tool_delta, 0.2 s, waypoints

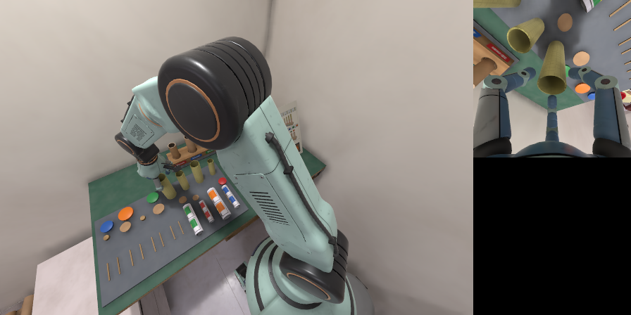R -312 545 338, -16 98 10, -60 -2 -80, 60, tips 0 -38 147, 33 19 146, -32 19 147. Base. Camera 700, 0 77 63, 100 0 0

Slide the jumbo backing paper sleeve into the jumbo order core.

R500500500500500500490t500505500i496498500m505497500
